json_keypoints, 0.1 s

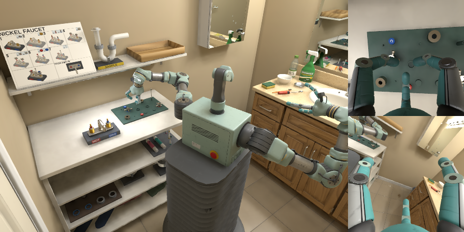R 398 -250 293, 29 95 -9, 95 -30 -4, 142, tips 0 -82 147, 71 41 147, -71 41 147. L 93 702 87, 4 42 -91, 97 20 13, 34, tips 0 25 133, 21 -12 133, -22 -13 132. Base. Camera -793 -466 861, 63 56 -54, 66 -75 -1
{"right": {"points": [362.8, -364.0, 303.8, 320.4, -225.8, 296.1, 475.1, -273.7, 290.1], "thumb": [0.0, -81.8, 146.7], "index": [70.7, 40.8, 146.7], "middle": [-70.7, 40.8, 146.7]}, "left": {"points": [88.4, 650.8, 195.6, 118.7, 706.9, 90.5, 66.6, 696.5, 83.5], "thumb": [0.0, 24.8, 132.6], "index": [21.1, -12.4, 132.6], "middle": [-21.7, -12.7, 132.4]}, "base": [0.0, 0.0, 0.000]}

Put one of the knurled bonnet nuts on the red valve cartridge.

{"right": {"points": [362.8, -364.2, 303.8, 320.4, -226.0, 296.1, 475.1, -273.9, 290.3]}, "left": {"points": [144.7, 668.1, 182.4, 178.7, 725.3, 78.9, 126.1, 715.2, 70.3], "thumb": [0.0, 24.7, 132.6], "index": [21.4, -12.5, 132.8], "middle": [-21.8, -12.6, 132.3]}, "base": [-0.1, 0.0, 0.000]}
